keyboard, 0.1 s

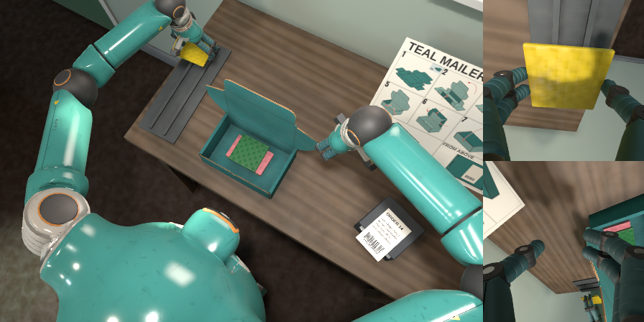R 155 830 313, -6 96 27, -83 11 -55, 45, tips 0 -31 145, 12 31 146, -12 30 147. L -209 947 662, 8 99 14, -90 1 44, 83, tips 0 53 146, 12 -47 147, -12 -48 147. Base. Camera 1042, -8 95 31, 100 8 0

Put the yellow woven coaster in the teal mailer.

L> x15 B -11 6 0.1
